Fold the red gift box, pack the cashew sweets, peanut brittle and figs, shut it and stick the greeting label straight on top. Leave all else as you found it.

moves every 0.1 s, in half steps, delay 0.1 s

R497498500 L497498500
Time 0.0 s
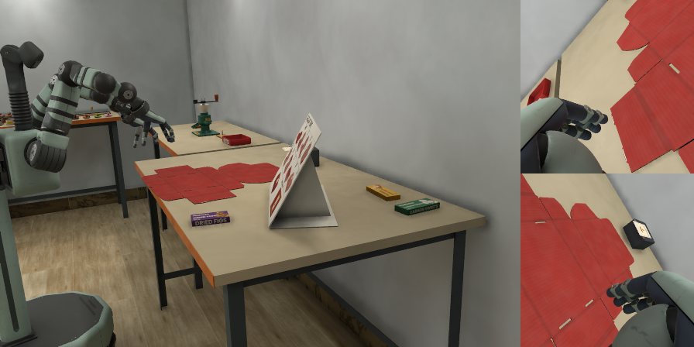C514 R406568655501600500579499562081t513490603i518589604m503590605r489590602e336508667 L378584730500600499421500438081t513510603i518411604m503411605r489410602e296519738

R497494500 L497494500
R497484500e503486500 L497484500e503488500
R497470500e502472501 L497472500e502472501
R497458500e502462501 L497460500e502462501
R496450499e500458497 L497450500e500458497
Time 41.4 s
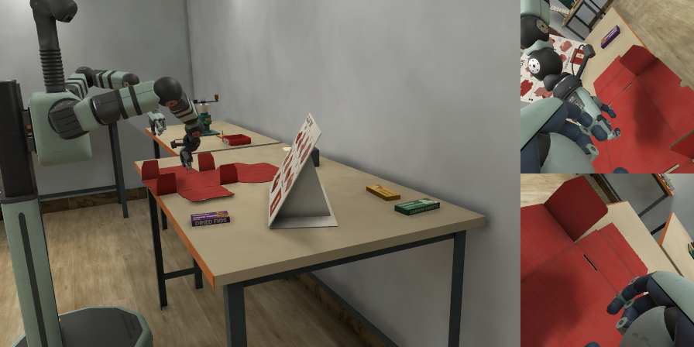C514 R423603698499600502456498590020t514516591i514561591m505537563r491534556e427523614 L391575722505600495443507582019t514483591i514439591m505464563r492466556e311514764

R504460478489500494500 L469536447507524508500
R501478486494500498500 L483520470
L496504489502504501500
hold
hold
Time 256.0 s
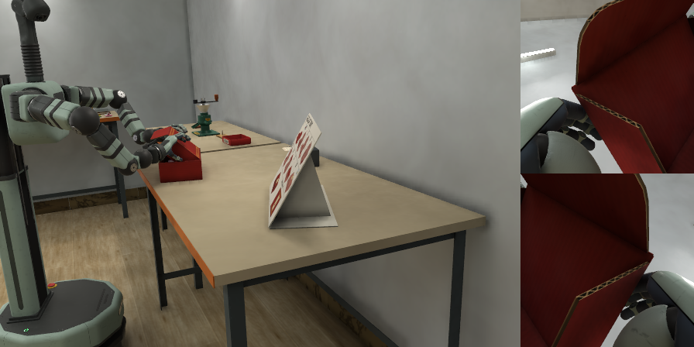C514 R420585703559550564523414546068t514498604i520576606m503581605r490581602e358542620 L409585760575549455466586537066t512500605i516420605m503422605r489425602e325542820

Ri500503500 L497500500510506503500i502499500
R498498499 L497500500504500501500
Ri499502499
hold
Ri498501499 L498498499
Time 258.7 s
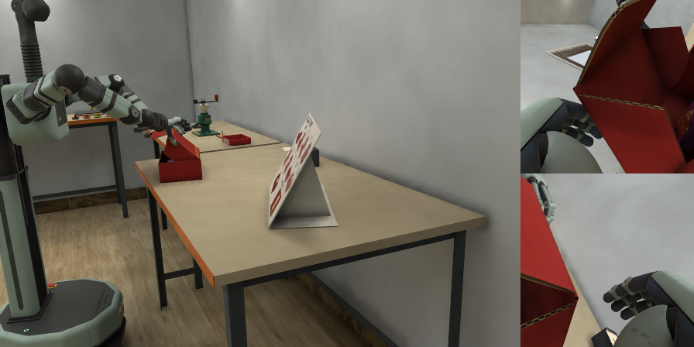C514 R420570699535584542544446571070t513498604i518581605m503581605r490581602e352511616 L408583762558572461463566566070t513502605i518420605m503419605r489420602e324525821

R483458530486514532500 L497492500512508511500
R481464533487514530500 L499494502512506511500
R480470537486512529500 L499494502512506511500
R479478542486514529500 L497492500510506513500
R477486545487514530500e509470562 L499492502512506514500
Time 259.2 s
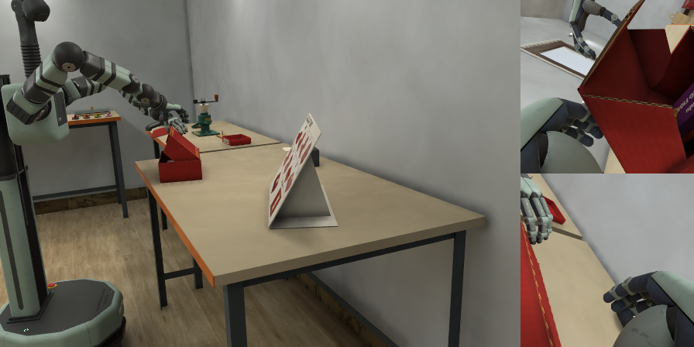C514 R414561709511596526568474569070t513498604i518581605m503581605r490581602e350492631 L408582762546583467460552576071t513502605i518418605m503419605r489420602e325515818

R476496547487514530500e512480564 L499492502513506512500i500502500
R476504549487514530500 L500492500512506511500
R478512551487514530500 L500492500512506511500
R478520551487514530500 L500492500510506513500
R478528546486514529500 L500492500510506513500i501502500
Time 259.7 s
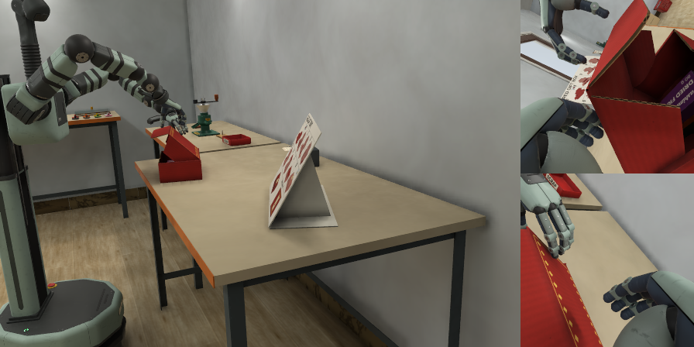C514 R408562721487598515579501561070t513498604i518581605m503581605r490581602e352488645 L408581763535590474459540582071t513502605i517419605m503419605r489420602e327510815

R480536540487512528500 L498492499513506512500
R483544523494508515500 L500492500513506512500
R485546504498502499500 L508494496512506511500
R491534496501500488500 L541494485515510506500i501503501
R496520495502500484500 L576496471518514503500i500500501
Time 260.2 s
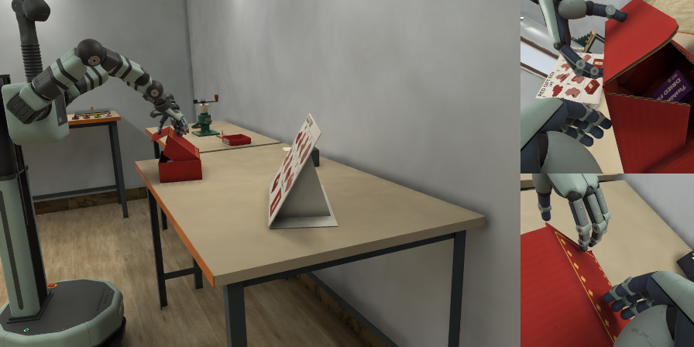C514 R404573728475596510582516555071t513498604i518581605m503581605r490581602e356491658 L410579763524596483461526588070t513502605i518420605m503419605r489420602e330505809

R502514497503500482500 L585514456517516500500i499499500
R504514498504500481500 L576536447517514500500
R501514498504500481500 L564552448517514500500
R500512497503500482500t498503501 L551562451516514499500
R500512497503500482500 L532574459517514497500
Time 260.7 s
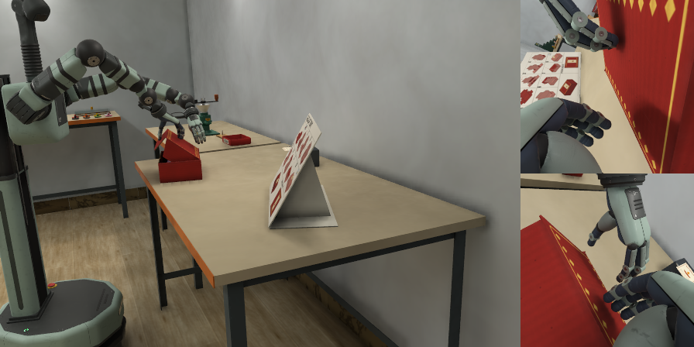C514 R405577728491599513584501555073t514495604i518581605m503581605r490581602e357491657 L430588751520598496474510596070t513502605i517420605m503419605r489420602e347519788

R501516498503498482500t497505501 L517578470517514497500
R510522500502498487500 L507550483510508500500
R519528501t497506501
R525530503499500502500t496507501 L494500501i501500500
R526528502t496509501 L494498501501500498500
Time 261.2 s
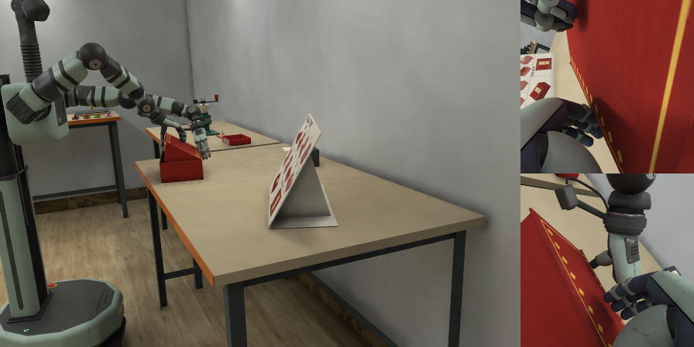C514 R407582728500599514583492555075t515493604i518581605m503581605r490581602e358494658 L434601746520598503482501598070t513502605i516420605m503419605r489420602e352539773

R513526500503500490500t495511501
R498528499505500474500t495514502e512522497 Lt500499500
R487526498506500465500t495515502e511522498 Li504497500
R484522498505500466500t496515502e509520502 Lt500499499i505496500
R488512499504500478500t497515502 L491500496
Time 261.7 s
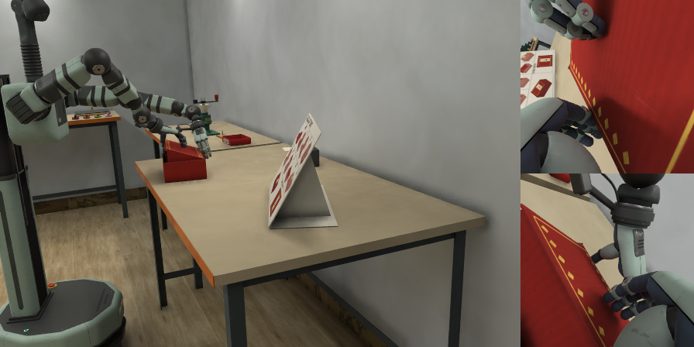C514 R407589728516597516581477555074t512494604i518581605m503581605r490581602e361499658 L435601746520598503480501598069t512502605i514422605m503419605r489420602e352539773

Rt498514501 Li506496500
Rt499513501 Lt500501500i506497500
Li506497500
Rt500511501 Li507498500
hold
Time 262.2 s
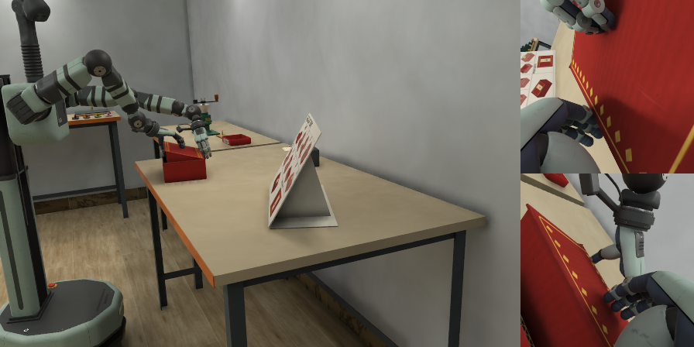C514 R406590728522596517579472555069t510499604i517581605m503581605r490581602e361500659 L435601746521598503480501598070t512502604i516419606m503419605r489420602e352539773

R502496501500500503500t501511501 Li507499499
R500494500500500510500t501510501
R500492500500500517500
R500492500499500519500t501510501
R498496499498500523500t501509501m500499500
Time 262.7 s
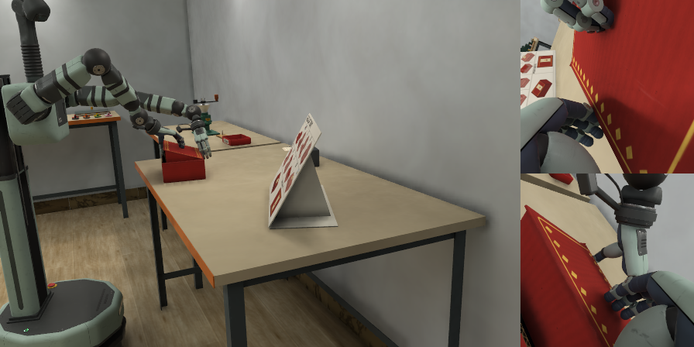C514 R405589728512598516582481555071t511499604i517582605m503582605r490581602e361498658 L435601746521598503480501598070t512502604i519420605m503419605r489420602e352539773

R498504499494500528500t501509501
R497510500492498531500t501509501i500497501m500496501
R497514500492498534500t500509501 Li503497500
R498520499492498531500i501496501m501494502
R498526499493498530500t497510501i501496500m501493502
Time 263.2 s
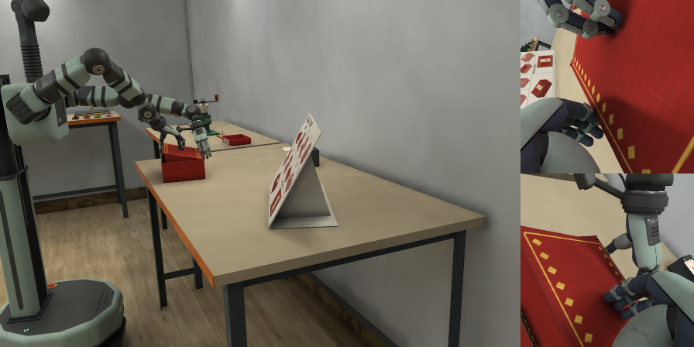C514 R404589728490599513583501555073t515497605i517581605m502584604r490581602e361498658 L435601746521598503480501598070t512502604i519419605m503419605r489420602e352539773

R498530499493500527500t496511501i500498500m501493503 Li503498499
R497522500494500518500t498502500i500501500m501495502
R494518498t500494500r500501500
Rt500492499m500500501
Rr499503500 Li500499500
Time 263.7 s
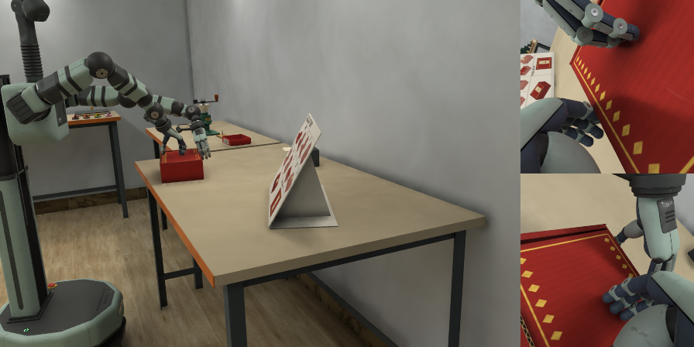C514 R405592728479597510583513555064t512503606i518580606m504577605r490579602e362502661 L434601746520598503481501598071t512502604i520418605m503419605r489420602e352539773

Rt500497499m500501501
Rm500502502r499504500 Li499500500
Rm499503502
Rr499505500 Li499501500
R492510497m499504501 L496480502500496500500
R492490497 L496440509498488503500
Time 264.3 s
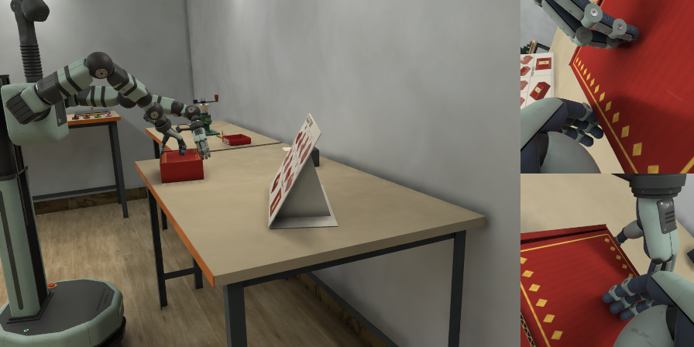C514 R404592728479597510583512555068t512498604i518580606m504578605r490580602e362502661 L434601746520598503481501598070t512502604i518419605m503419605r489420602e352539773

R488466486498496506500m499504501r499503500 L487408520496484505500
R483442463498490499500r500499500 L469404532496482505500
R472434437499484492500m500500499r500498500 L450414538498480503500
R468446422500482490500m501499499 L435430541498480506500e453404557
R467458416499482492500r500498500e467472416 L425446544497482508500
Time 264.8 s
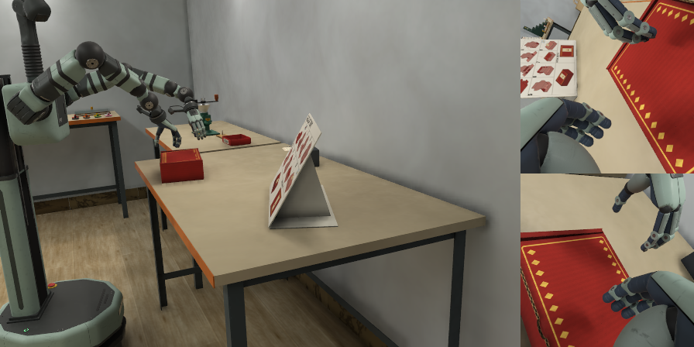C514 R399580715481598506577511563070t512498604i518580606m503581606r489582602e355491648 L425577755515599504463502593070t512502604i518419605m503419605r489420602e343506788

R469466415499482492500 L421458546498482506500
R470470413499484492500 L416466547498482506500
R467470413499484492500 L412470545497482508500
R467472411497482490500 L410474545495482506500
R467474411497482490500 L408480544496482505500
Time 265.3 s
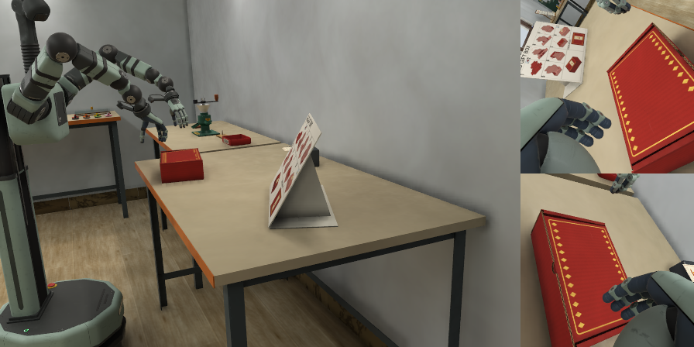C514 R392572694488599503568506573070t512498604i518580606m504581606r489581602e345487628 L405569767510599503448502586070t512502604i518419605m503419605r489420602e328491800

R468474412498484489500 L409484542498482506500
R468474412500484490500 L408486541497480508500
R469478417499484492500 L413488537498482506500
R473484433498486493500 L429492529499486504500
R479486445496490495500e456530455 L441496526499488504500
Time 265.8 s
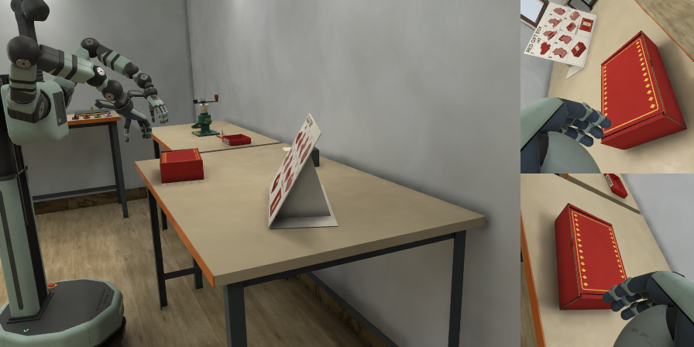C514 R384566670497600501556500583070t512498604i518580606m504581606r489581602e326489607 L380565778505600502434502575070t512502604i518419605m503419605r489420602e305483811

R483488453498492496500e469564445 L447496525498490506500
R489492472500494497500e487556460 L454496518499492504500
Re500520487 L460496513500492503500
L465498514499492502500e459528535
R499500502 L465500514498494503500e452586579
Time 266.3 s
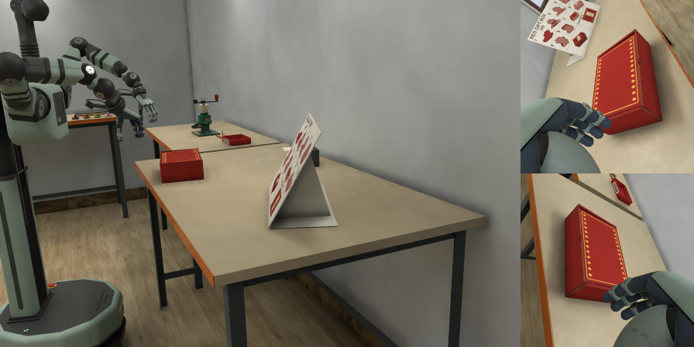C514 R381564662500600501551499586070t512498604i518580606m504581606r489581602e318500596 L368564783502600501427500569070t512502604i518419605m503419605r489420602e291481815

L464498515498494503500e458626591
L474496515e476596559
L486498509502498501500e492540521
hold
hold
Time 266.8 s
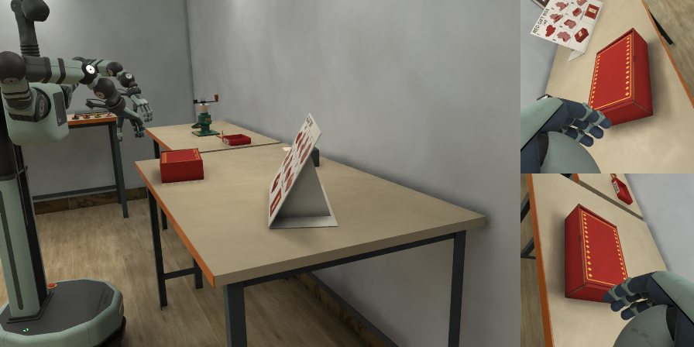C514 R381564662500600500551500586070t512498604i518580606m504581606r489581602e318500596 L361564786500600499425501566070t512502604i518419605m503419605r489420602e282503831

hold
hold
hold
R496498502 L499500502
L499500502
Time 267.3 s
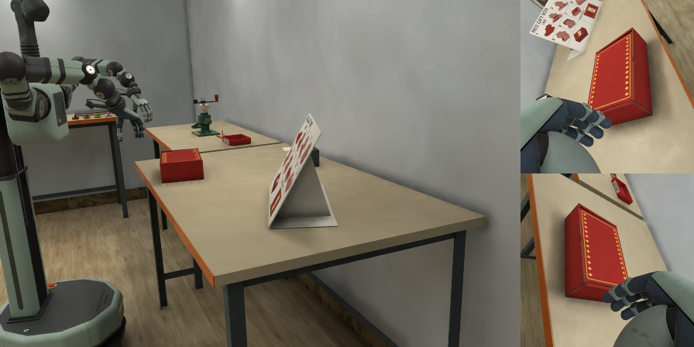C514 R381564662500600500551500586070t512498604i518580606m504581606r489581602e318500596 L362564786500600500425500566070t512502604i518419605m503419605r489420602e282502831

hold
hold
B501500499
B507497493
B517493482
B528488472
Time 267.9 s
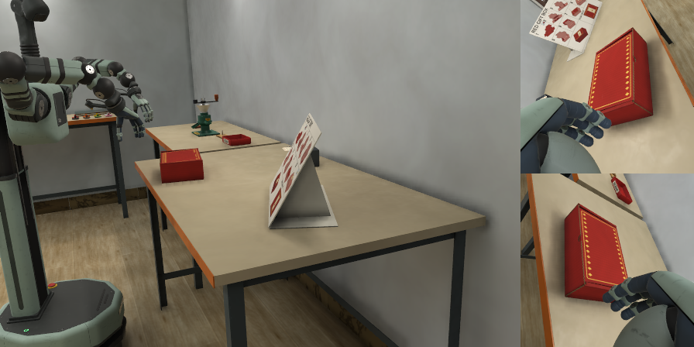C514 R381564661500600500552500585070t512498604i518580606m504581606r489581602e319500596 L363564786500600500425500567070t512502604i518419605m503419605r489420602e284503830

B537484463
B544480455
B549478449
R500500497 B552477446
B552476445
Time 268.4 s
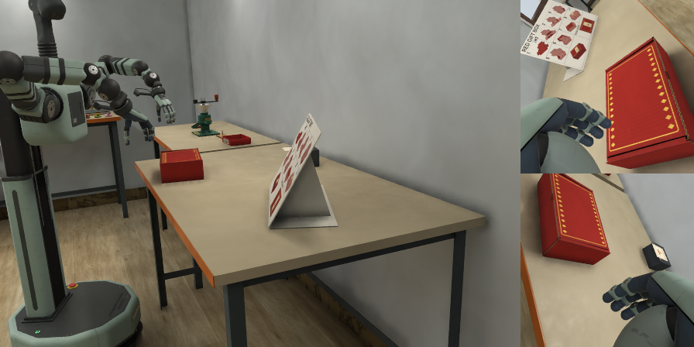C514 R396564639500600500564500577070t512498604i518580606m504581606r489581602e323500583 L396564764500600500436500577070t512502604i518419605m503419605r489420602e324502820

B550477447
B547479451
B542482457
L493498502 B535485465
B525489474
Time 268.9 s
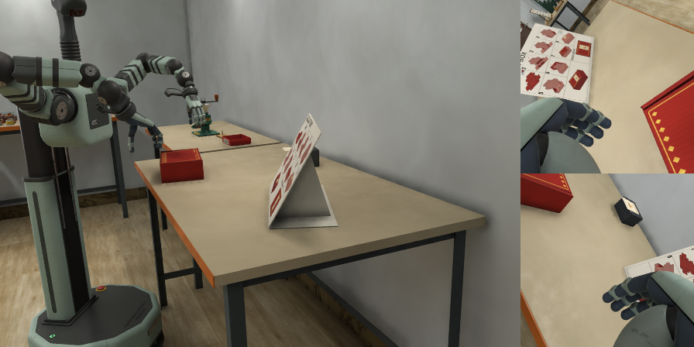C514 R408564606500600500578500563070t512498604i518580606m504581606r489581602e326500566 L432564729500600500452500588070t512502604i518419605m503419605r489420602e372503799

B515493484
hold
hold
hold
hold
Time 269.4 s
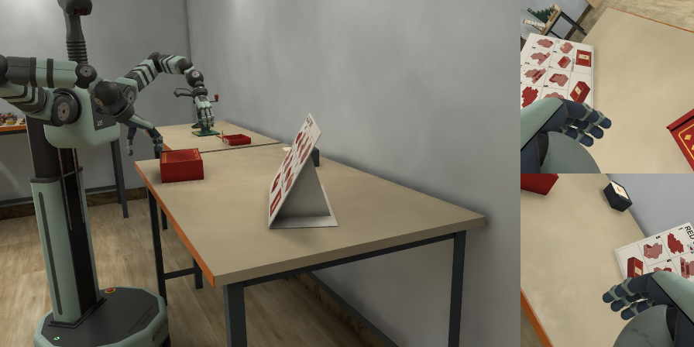C514 R409564597500600500581500559070t512498604i518580606m504581606r489581602e326500561 L440564718500600500457500590070t512502604i518419605m503419605r489420602e384503791

hold
hold
hold
hold
hold
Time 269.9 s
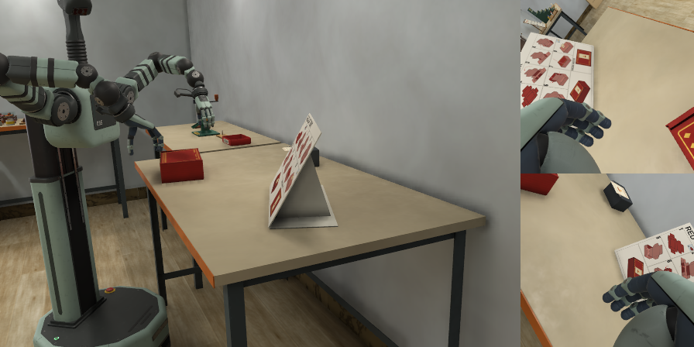C514 R410564597500600500581500559070t512498604i518580606m504581606r489581602e326500561 L440564719500600500457500590070t512502604i518419605m503419605r489420602e385503791

hold
L525504513492488494500t500496500i500504500m500502499r500503500e502534514
L551510525484476491500t500493500i500507500m500506500r500507500e504570528
L561514532481472489500t500490500i500510500m500509500r500510500e503580527
L561514535481472489500t500489500i500511500m500510500r500511500e499572522
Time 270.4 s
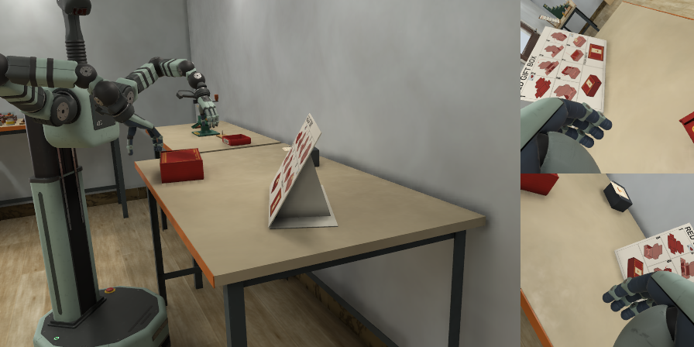C514 R410564597500600500581500559070t512498604i518580606m504581606r489581602e326500561 L446565721504600494449507586064t512499604i518423605m503422605r489423602e385510794

L559512531481472489500t500488500i500511500m500511500r500511500e498564516
L557512530482472487500t500488500i500511500m500511500r500511500
L559512528482472487500t500491500i500505500m500510500r500505500
L559512528481472489500t500497500i500504500m500505500r500505500
L557512530481472489500t500498500i500503500m500503500
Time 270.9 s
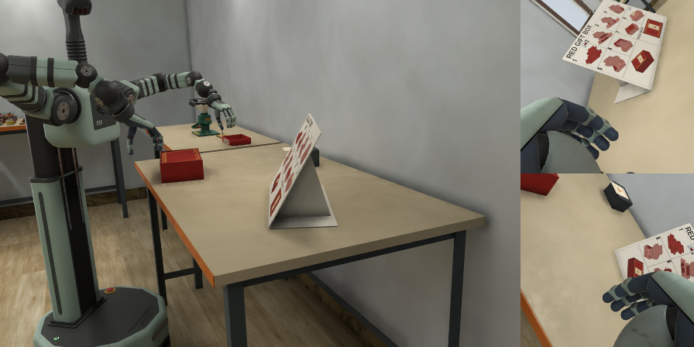C514 R410564597500600500581500559070t512498604i518580606m504581606r489581602e326500561 L464568729518596479431528567032t512483604i518438605m503438605r489438602e384526798

L559512528481472489500i500502500m500501500
L559512528482472487500t501494499i499504500m500502500
L559514528482472487500t500499500i500501500m500501500
L559512528481472489500t500497500i500501500m500501500
L559512528481472489500t500502500i500499500m500499500
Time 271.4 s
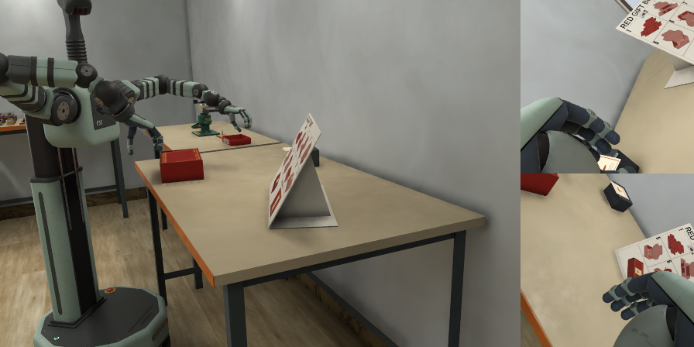C514 R410564597500600500581500559070t512498604i518580606m504581606r489581602e326500561 L481572737535589469420545540024t513478604i518442605m503442605r489441602e385527798

L559512528482472487500t500501500
L559512528482472487500
L559512528481472486500
L559512528481472486500
L559512528481472489500m500501500
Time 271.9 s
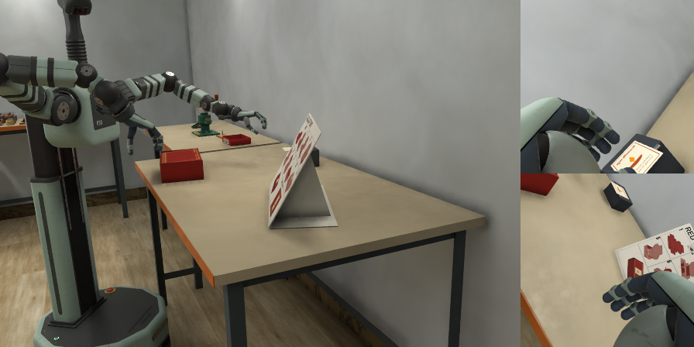C514 R410564597500600500581500559070t512498604i518580606m504581606r489581602e326500561 L499575744553578466420559510026t513480604i518441605m503441605r489441602e395525792

L555510526483474490500
L534504515489482492500
hold
hold
L494498501
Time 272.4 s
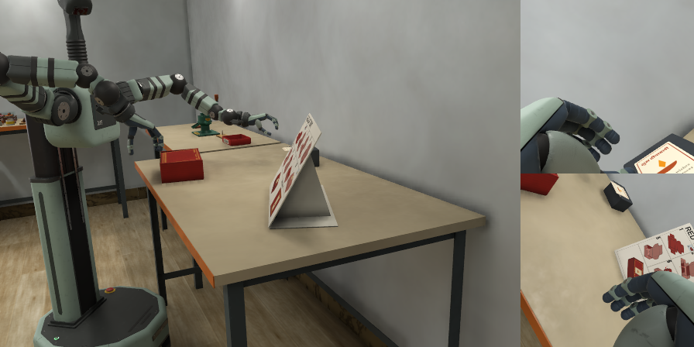C514 R410564597500600500581500559070t512498604i518580606m504581606r489581602e326500561 L511578749564569467424564488025t513480604i518441605m503442605r489441602e404527786

L497500500
hold
L500512490502502494500
L501534476503502482500
L503552465503502475500
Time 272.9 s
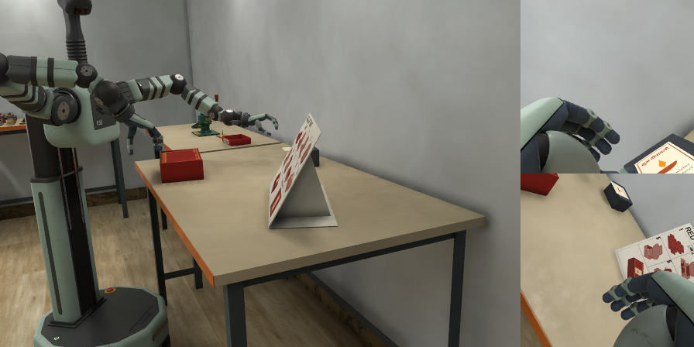C514 R410564597500600500581500559070t512498604i518580606m504581606r489581602e326500561 L511580748567567467427567489025t513480604i518441605m503442605r489441602e408530783

L507558463505502474500
L515556469506502472500
L525552476504502471500
L529538484501502478500
L529516494500502490500
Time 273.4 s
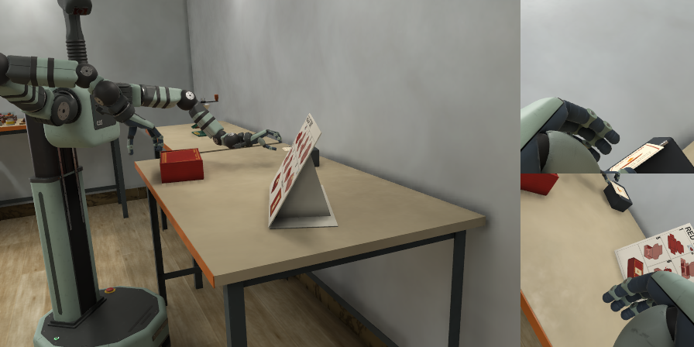C514 R410564597500600500581500559070t512498604i518580606m504581606r489581602e326500561 L515593740580551468444582493025t513480604i518441605m503442605r489441602e417547769

L528500503
L521496505
L512496504
hold
hold
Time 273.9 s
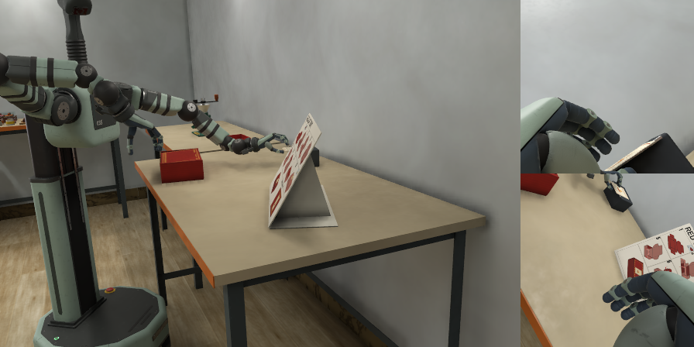C514 R410564597500600500581500559070t512498604i518580606m504581606r489581602e326500561 L522596740581548467447585493025t513480604i518441605m503442605r489441602e419555762

hold
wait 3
L497498498
hold
L498496499
hold
